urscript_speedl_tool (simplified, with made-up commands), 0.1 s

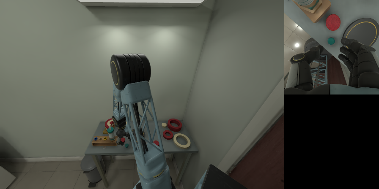R -147 762 548, 7 100 6, 67 -9 74, 52, tips 0 -38 176, 30 36 178, 0 37 178, -30 36 178. Camera 1721, 0 48 88, 100 0 0

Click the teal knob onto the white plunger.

speedl(in_tool([-0.001, 0.000, 0.042, 0.00, 0.00, 0.00]), a=5)
rq_move(168)
set_thumb([0.000, 0.000, 0.000])
set_index([0.000, 0.000, 0.000])
set_middle([0.000, 0.000, 0.000])
set_ring([0.000, 0.000, 0.000])
